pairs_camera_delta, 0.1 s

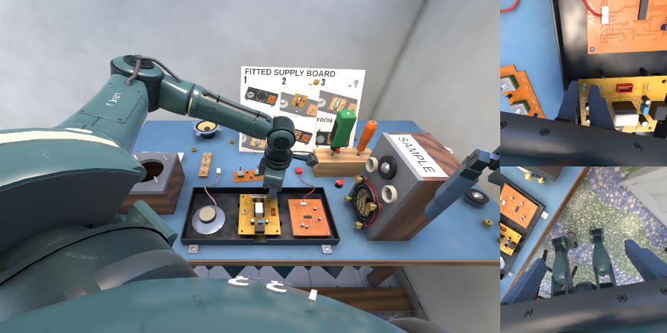R 275 79 229, 0 71 70, 77 45 -45, 110. L 69 75 609, 0 71 70, -28 67 -68, 16. Base. Head 40 45. Camera 524, 0 -71 -70

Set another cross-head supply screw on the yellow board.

R: position x=+0 y=+0 z=+0 | L: position x=-20 y=-25 z=-6 rotation rx=-0.5 ry=+5.0 rz=+3.5 | base forward=+0 left=+0 turn_left=+0.0
